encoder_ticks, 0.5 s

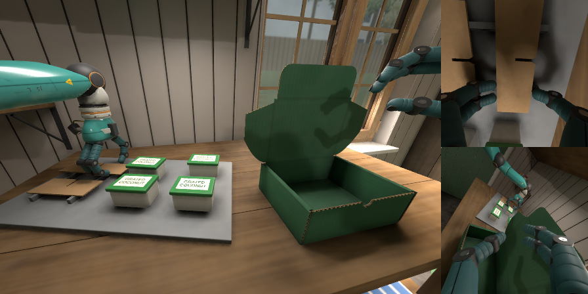R joints 10 47 37 115 118 -82 -5, 388 -315 238, 39 88 -27, 72 -12 68, 28, tips 0 -23 145, 12 22 147, -12 22 147. L joints 75 35 -36 56 -124 96 10, 621 233 26, -1 0 -100, 97 -26 -1, 54, tips 0 36 133, 12 -35 134, -12 -35 134. Torso joints 445. Base. Head -10 22. Camera 196 -16 243, 92 -16 -37, -17 -99 0
2157,2577,2465,3352,3389,1113,1987,28,0,-23,145,12,22,147,-12,22,147,2903,2447,1638,2683,632,3142,2160,54,0,36,133,12,-35,134,-12,-35,134,445,0,0,2048,1938,2296

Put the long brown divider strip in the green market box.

2157,2577,2465,3353,3389,1113,1987,28,0,-23,145,12,22,147,-12,22,147,2904,2444,1634,2674,631,3141,2154,44,0,32,130,12,-31,131,-12,-28,130,445,0,0,2048,1938,2296
